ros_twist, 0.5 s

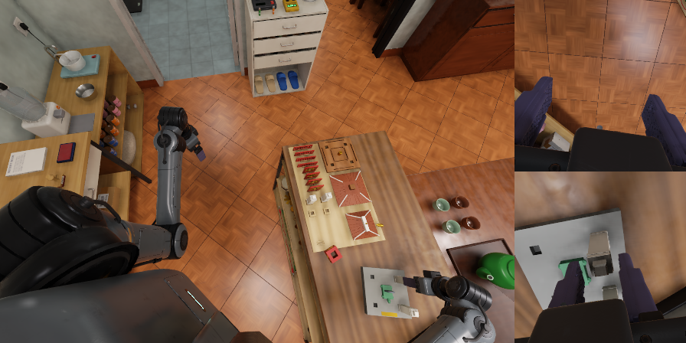R 496 -468 916, 0 0 -100, 59 -81 0, 38. L 321 480 1028, 0 0 -100, 0 -100 0, 94. Base. Head 41 69. Camera 202 37 1763, 27 24 -93, 65 -76 0

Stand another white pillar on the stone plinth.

right_twist: {linear: {x: -0.001, y: 0.000, z: 0.028}, angular: {x: 0.00, y: 0.00, z: 0.00}}
right_gripper: {position: 0.038}
left_twist: {linear: {x: 0.000, y: 0.000, z: 0.000}, angular: {x: 0.00, y: 0.00, z: 0.00}}
left_gripper: {position: 0.094}
cmd_vel: {linear: {x: 0.000, y: 0.000}, angular: {z: 0.000}}
head: {pan: 0.00, tilt: 0.00}
